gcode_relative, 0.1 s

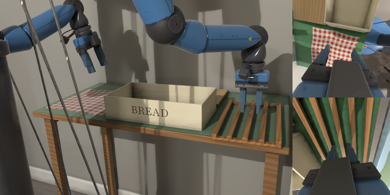R 453 -478 801, 0 0 -100, 3 -100 0, 36. L 418 78 929, 14 -25 -96, -99 0 -14, 71. Base. Camera -455 -566 1124, 85 43 -30, 44 -90 -6

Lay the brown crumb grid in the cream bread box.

T1 G91 G1 X-1.3 Y-0.4 Z-8.9 A-0.2 B0.0 C0.2 S35.5
